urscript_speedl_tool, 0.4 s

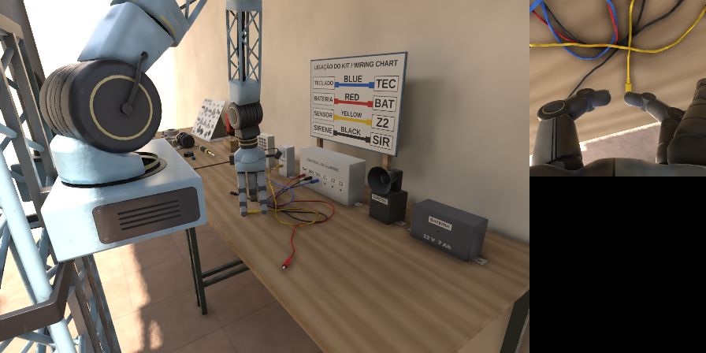R -55 395 913, 3 100 7, 4 7 -100, 20, tips 0 -23 157, 30 124 157, 0 20 160, -30 125 157. Camera 451, -2 34 94, 100 5 0

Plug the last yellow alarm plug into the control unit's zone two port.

speedl(in_tool([0.001, 0.044, 0.059, -0.14, -0.08, -0.25]), a=5)
rq_move(223)
set_thumb([0.000, 0.000, 0.000])
set_index([0.000, 0.000, 0.000])
set_middle([0.000, 0.000, 0.000])
set_ring([0.000, 0.000, 0.000])
